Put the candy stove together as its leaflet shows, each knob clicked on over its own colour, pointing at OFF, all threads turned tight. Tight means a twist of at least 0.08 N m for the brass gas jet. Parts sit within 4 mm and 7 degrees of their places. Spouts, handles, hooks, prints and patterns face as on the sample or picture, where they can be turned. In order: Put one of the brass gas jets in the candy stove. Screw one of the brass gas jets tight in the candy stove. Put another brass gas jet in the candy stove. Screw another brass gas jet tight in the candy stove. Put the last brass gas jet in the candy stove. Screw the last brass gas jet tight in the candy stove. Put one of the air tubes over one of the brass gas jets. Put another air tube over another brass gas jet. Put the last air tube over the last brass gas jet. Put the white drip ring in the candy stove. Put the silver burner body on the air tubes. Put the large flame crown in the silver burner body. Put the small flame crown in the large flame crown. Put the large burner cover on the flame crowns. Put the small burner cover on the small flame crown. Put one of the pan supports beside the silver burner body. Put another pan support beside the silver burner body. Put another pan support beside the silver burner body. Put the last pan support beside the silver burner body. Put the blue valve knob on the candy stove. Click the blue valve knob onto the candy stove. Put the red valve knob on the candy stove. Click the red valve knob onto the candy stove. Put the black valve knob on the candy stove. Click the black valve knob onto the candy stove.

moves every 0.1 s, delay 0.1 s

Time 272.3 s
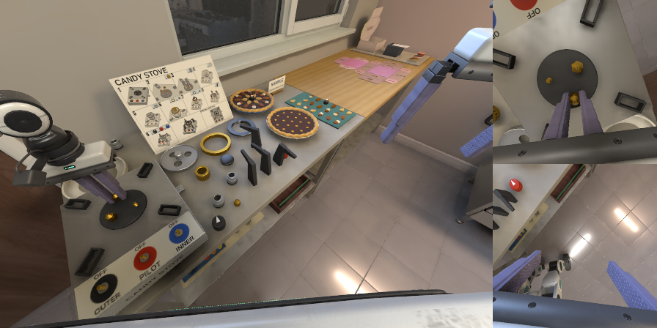C549 R588556309500600500596500473128e632521257 L410605308500600500405500469018e367531246

L500503500501556500500
L500503500500556500500
L500503500500556500500e500499500
L500503500501556500500
L500503500501556500500
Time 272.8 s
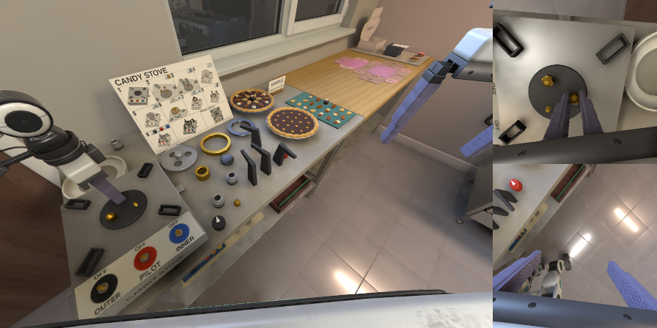C549 R588556309500600500596500473128e632521257 L410605308500600500426500567018e367531246

L500503500500556500500
L500503500500556500500e500499500
L500503500501556500500
L500503500501556500500
L500503500500556500500
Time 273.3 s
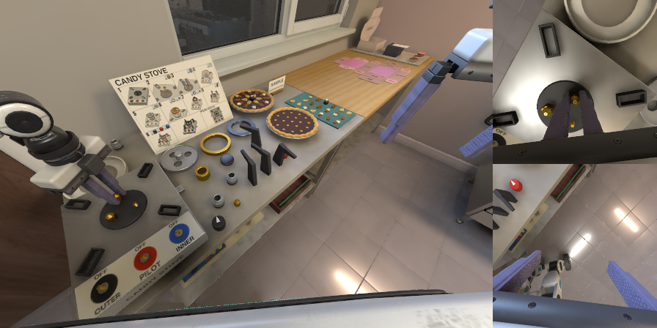C549 R588557309500600500596500473128e632521257 L410605308500600500521500598018e367531246

L500503500500556500500e500499500
L500503500501556500500
L500503500501556500500
L500502500500556500500
L500502500500554500500
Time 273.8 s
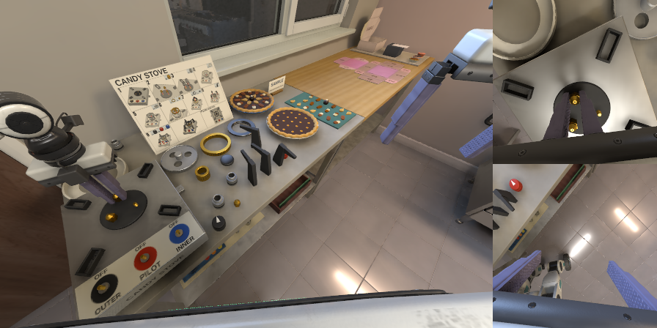C549 R588557309500600500596500473128e632521257 L410605308500600500595500531018e367531246

L500502500500549500500e499498498
L500502500500541500500
L500502500500524500500
L500502500500509500500
hold
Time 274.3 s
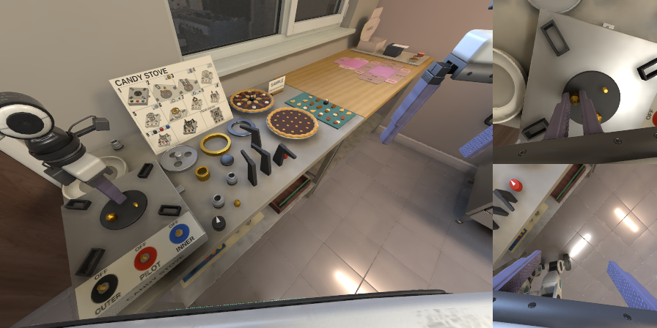C549 R588557309500600500596500473128e632521257 L410606308500600500590500456018e367531246

hold
L500500500
hold
hold
hold
L500500500500500500513
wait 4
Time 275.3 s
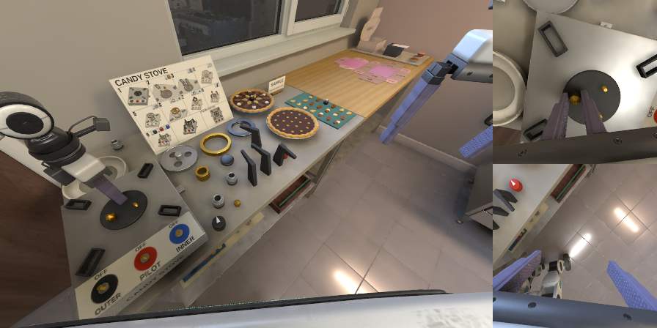C549 R588557309500600500596500473128e632521257 L410605308500600500589500454031e367531246

hold
L500500500500499500500
L500501500500485500500
L500502500500466500500
L500502500500454500500
L500501500500448500500
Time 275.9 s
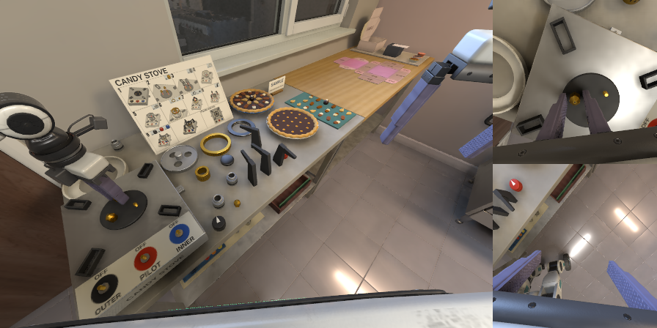C549 R588557309500600500596500473128e632521257 L410606308500600500597500477031e367532246

L500500500500445500500e499498498
L500500500500445500500
L500500500500445500500
L500500500500445500500
L500500500500445500500e501498501
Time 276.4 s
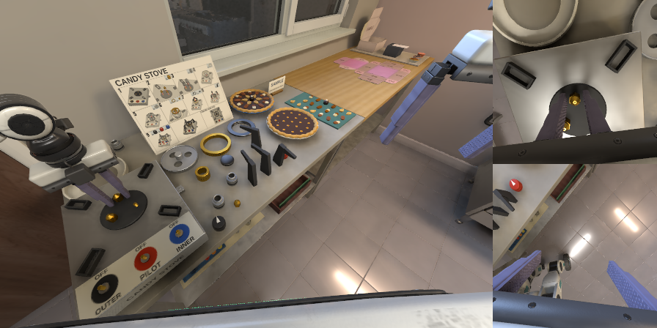C549 R588557309500600500596500473128e632521257 L410606308500600500571500571031e367532246

L500500500500445500500
L500500500500445500500
L500500500500445500500
L500500500500445500500e500498500
L500500500500445499500
